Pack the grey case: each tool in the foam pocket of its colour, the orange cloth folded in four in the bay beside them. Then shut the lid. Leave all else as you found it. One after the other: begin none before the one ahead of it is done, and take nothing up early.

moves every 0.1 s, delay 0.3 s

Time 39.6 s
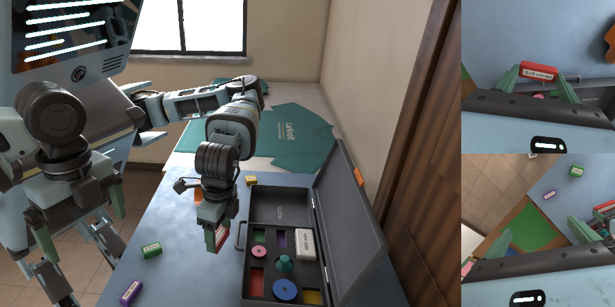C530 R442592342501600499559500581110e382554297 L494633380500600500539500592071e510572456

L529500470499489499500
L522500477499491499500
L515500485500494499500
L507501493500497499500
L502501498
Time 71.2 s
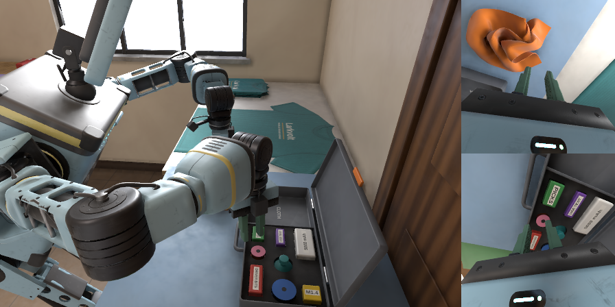C530 R512631380504599491592500539029e461573326 L491631461500600500493500600029e460571532

R481499520501518500500
R481499520501518500500
R481499519501519500500e502493506
R481499519501519500500
R481499520502519501500
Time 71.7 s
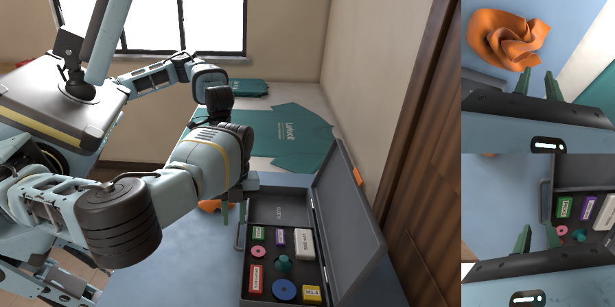C530 R502630391501600492600500505029e462572329 L491631461500600500493500600029e460571533

R481499520502519500500
R481498519501519500500
R481498519501519500500
R481499520501519500500
R481499520501519500500e503491512
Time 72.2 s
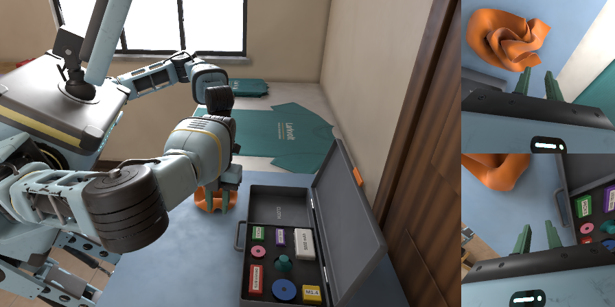C530 R491629402499600495595500470029e464569333 L491631461500600500493500600029e460571533

R481499519501519499500
R482499519501518499500
R481499520501518500500
R482498519501519500500
R482498519501519499500
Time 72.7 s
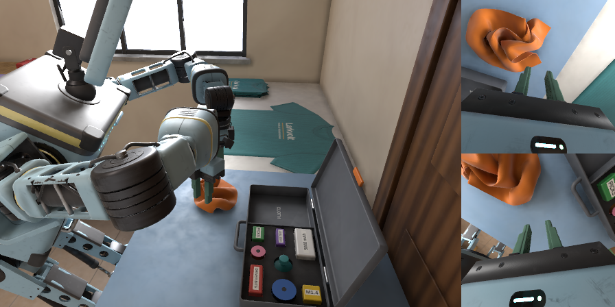C530 R481629413499600497578500438029e466565339 L491631462500600500493500600029e460571532

R482499519500518499500
R483499517500517499500
R487499514501513499500
R491500509501509500500
R496500504500505500500
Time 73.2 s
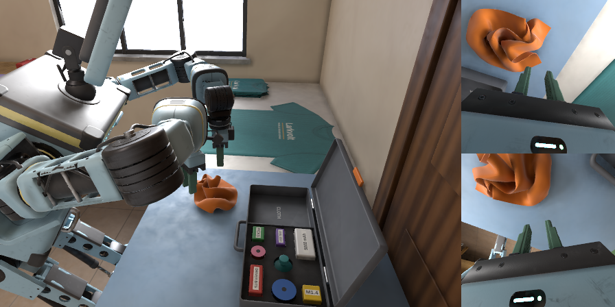C530 R472628423499600499553500415029e468561347 L491631461500600500493500600029e460571532

R499500501
hold
hold
R500500500 L501510500500503500500
L503520500500506500500
L503529501500507500500
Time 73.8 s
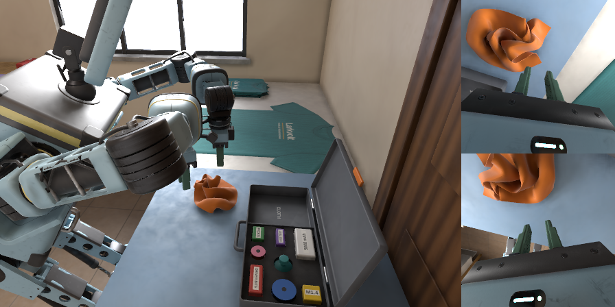C530 R468628427500600500542500409029e468559351 L491631461500600500493500600029e460571532

L503532501500506499500
L501530500500504500500e503512498
L500523500
L500516500
L500512500
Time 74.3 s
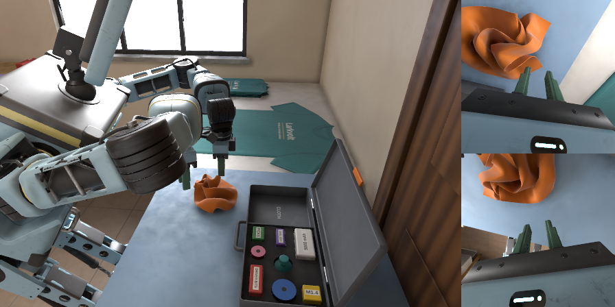C530 R468628427500600500543500410029e468559351 L493642462500600500502500600029e461578532

L500506500
hold
hold
L500504500501500500500
L500503500501500500471
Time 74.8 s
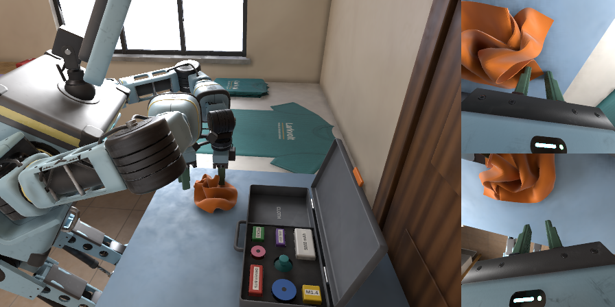C530 R468628427500600500543500410029e468559352 L493649462500600500503500600029e462581532

hold
hold
hold
hold
hold
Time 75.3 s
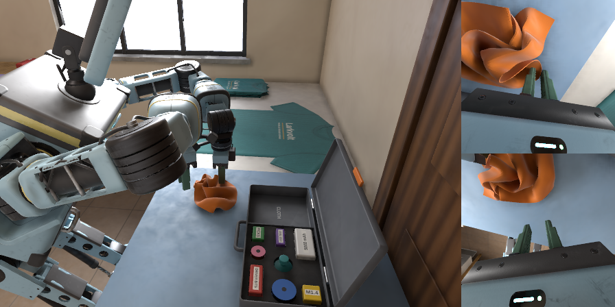C530 R468628427500600500543500410029e468559351 L493649461500600500504500600005e462581532

L500502502
L501500503501499504500
L503498504501499508500
L505494504500499512500
L506491505500498514500
L508489507500496516500
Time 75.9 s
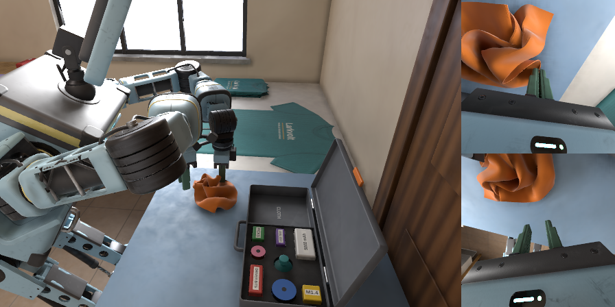C530 R468628427500600500543500410029e468559352 L493649462496600500503500600002e462581532

R500500502 L510488508500495517500
R499500512 L512488509499494516500
R498500524e505497524 L512489510499493515500
R498500539e506495538 L512490511499492515500
R498500549e506498549 L512491511499491513500
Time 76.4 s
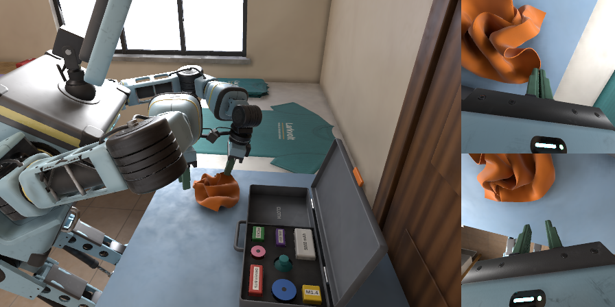C530 R468628428500600500543500410029e468559352 L497644465469595499497500600002e464583526

R497501553e505503552 L510493509499493509500
R497503550e502504549 L507495506499496506500
R498506538501500500500e500504537 L503497502500498503500
R498509524
R499507511
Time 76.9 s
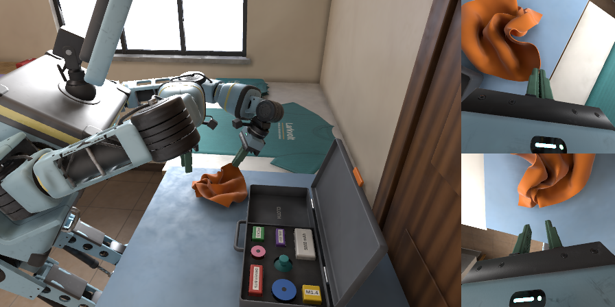C530 R467628451500600499543499410029e471558373 L503639471448585491483500599002e467587518

hold
R501500500
hold
hold
hold
R501503500500497500500
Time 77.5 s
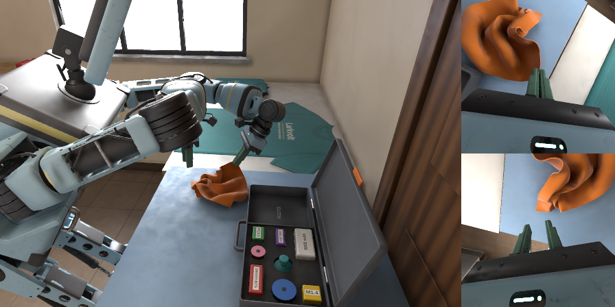C530 R467631460500600500543500410029e472560385 L504638471447584491482500598002e467587517

R502506500500493500500
R503510501500488500500
R504513501500485500500
R505514500500484500500
R505515500500484500500
R504518500501486500500
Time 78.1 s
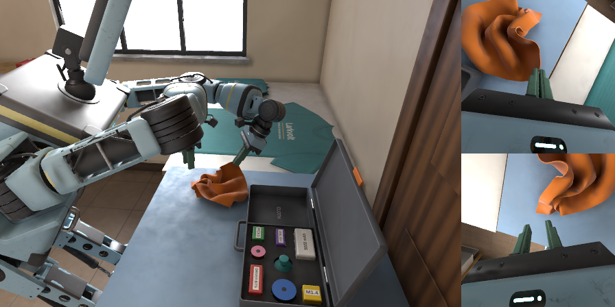C530 R468633460500600500552500414029e472562385 L504638471447584491482500598002e467587517

R503520501501490500500
R502521500500495500500
R500521500
R500517500
R500513500
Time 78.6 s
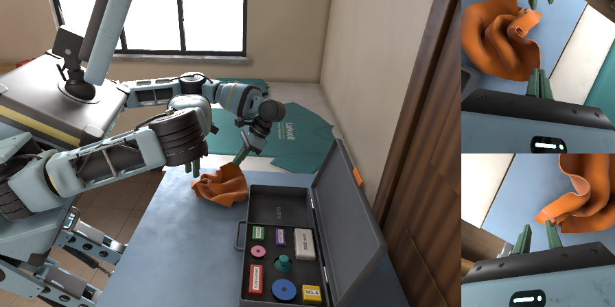C530 R470641460500600500571500430029e475569386 L504638471447584491482500598002e467587517

hold
R500503500
hold
hold
R500503500500500501471
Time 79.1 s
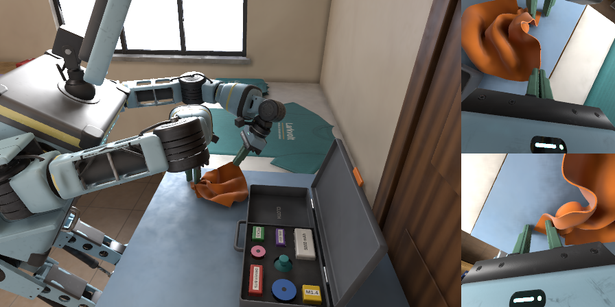C530 R470650460500600500573500432029e475573387 L504638471447584491482500598002e467587517

hold
R499503501
hold
hold
R499503500
hold
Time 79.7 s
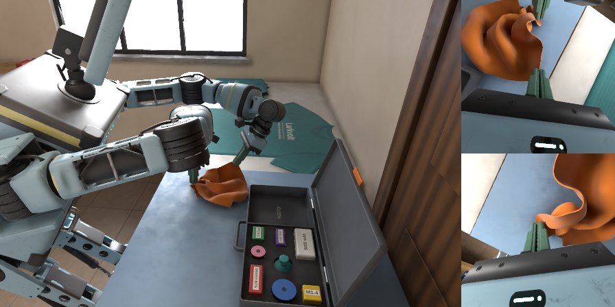C530 R471650460500600500573500432000e475573387 L504638471447584491482500598002e467587517

hold
hold
R499503500500500500529
hold
hold
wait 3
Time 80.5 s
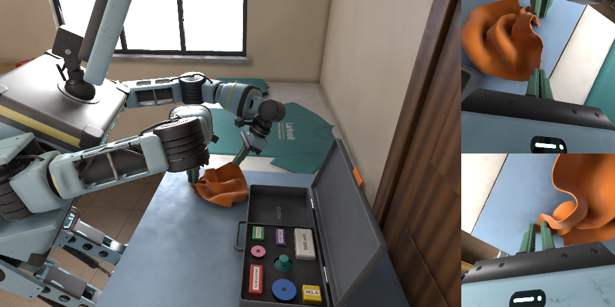C530 R470650461500600500573500432019e475573387 L504638471447584491482500598002e467587517

R501498499
R501489499
R500476500
R500465500e495479495
R500466500
R500473500
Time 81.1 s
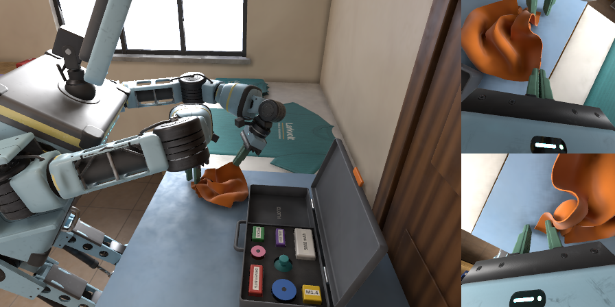C530 R471648460500600500573500432029e475572387 L504638471447584491482500598002e467587517

R500484500
hold
R500499500
hold
hold
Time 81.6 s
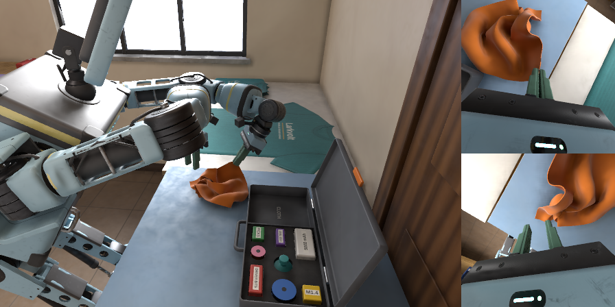C530 R470633460500600500573500432029e473564385 L504638471447584491482500598002e467587517

R499503500500496500500
R499507499500491499500
R498512499499487499500
R498515498499484499500
R498520498499486499500
R498523499500490499500
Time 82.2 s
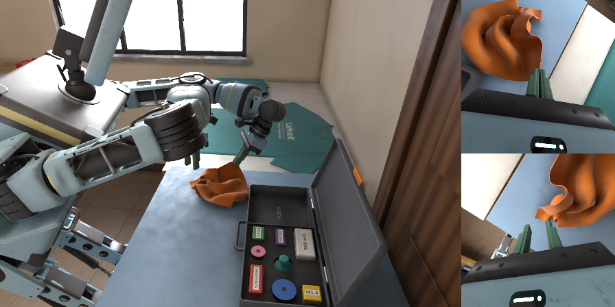C530 R470634460501600500577499437029e473565385 L504638471447584491482500598002e467587517

R499523500500494499500
R500521500
R500518500
R500514500500501500493
R500508500
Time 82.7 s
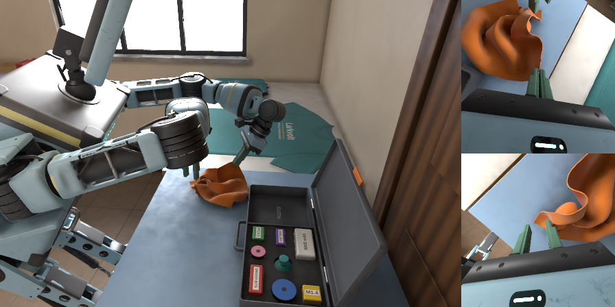C530 R469645460503600499589497455029e475571386 L504638471447584491482500598002e467587517

R501504499500500500486
hold
R500504499500500501493
R501504499
R501504499500500501495
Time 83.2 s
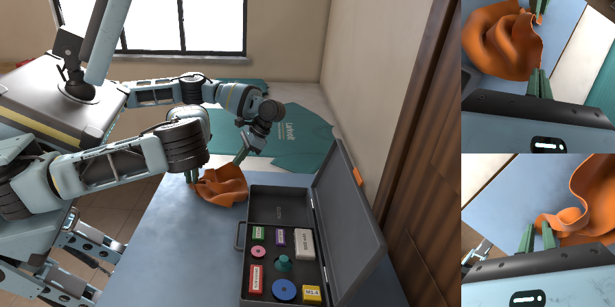C530 R470650459503600499589496454015e476574387 L504638471447584491482500598002e467587517

hold
hold
R501504499
R501503499
hold
R501503499
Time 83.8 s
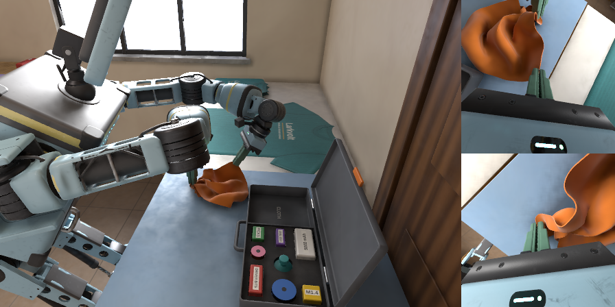C530 R470650459503600499589497455002e476574387 L504638471447584491482500598002e467587517

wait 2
R501496498503498499500e500495493 L501495500500497501500
R500487497506495499500e500491485 L501488500499494502500
R499476497509492498500e500489476 L501480500499491503500
R498468495512490498500e499488468 L500475500499488504500
R499464491514489497500e497486460 L499472499499486504500
R500464486514490496500e496491455 L499471499498484504500
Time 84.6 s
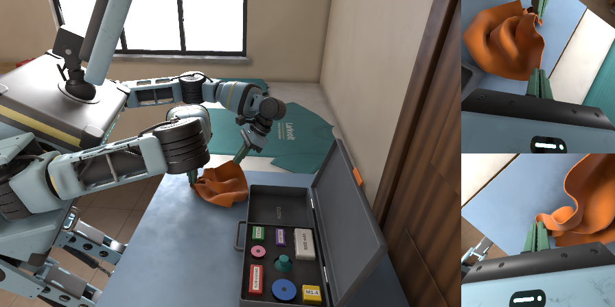C530 R470647459504600503591498458002e476572383 L504636471446584488478500598002e467586517

R500464482514490496500e494496450 L497471498498483504500
R499465479515491497500e490498448 L495472498497483504500
R499467475515492498500 L492474498497483504500
R499468473514493498500 L490474498497482503500
R499470471513495498500 L487475497498481503500e484488531
